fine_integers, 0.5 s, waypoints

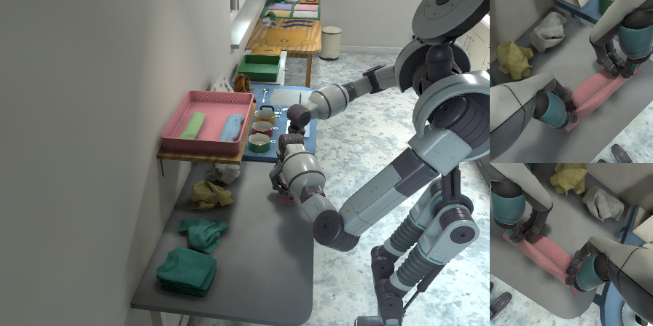R 481 -328 797, -45 3 -89, 89 10 -44, 0, tips 23 51 153, 30 74 154, 5 65 155. L 494 -165 794, -45 5 -89, -86 23 45, 3, tips 23 -51 153, 30 -76 154, 5 -73 154. Base. Camera 456 1285 1892, 13 -82 -56, -99 -15 -1
48138,-32813,79725,-18530,-20270,4041,0,2252,5138,15327,3014,7390,15375,494,6459,15523,49391,-16493,79432,16970,-21819,-4608,332,2253,-5080,15347,2996,-7578,15425,528,-7325,15408,0,0,0

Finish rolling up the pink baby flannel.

49499,-32858,79803,-17966,-19701,4699,0,2196,6040,15017,3005,7215,15311,566,5957,15328,50747,-16650,79436,16422,-21227,-5254,0,2195,-6023,15037,2984,-7139,15335,590,-7079,15345,12,-5,1
